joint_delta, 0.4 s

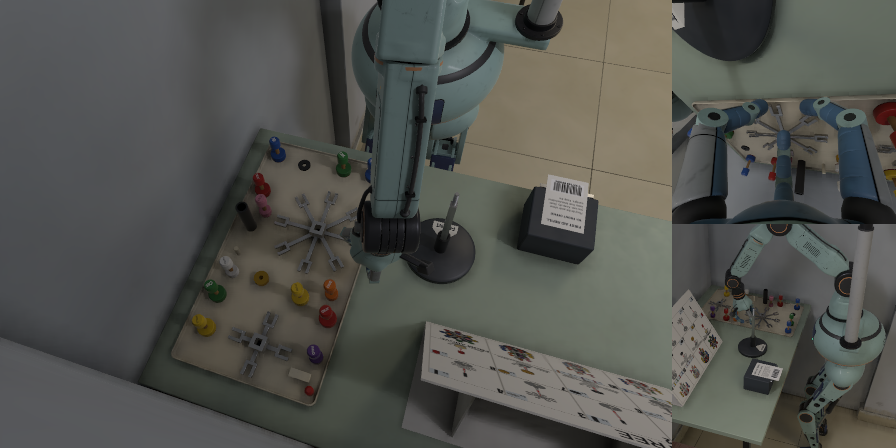R joints -7 44 103 -14 43 58, 429 16 848, -23 -18 -96, 76 -65 -6, 42, tips 0 -29 146, 25 15 147, -25 14 147. Torso joints 313. Base. Camera 775 122 1677, -41 -20 -89, -32 95 -7

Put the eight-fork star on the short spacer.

R651461568579411436500t500500500i499499499m500500500 B500500500
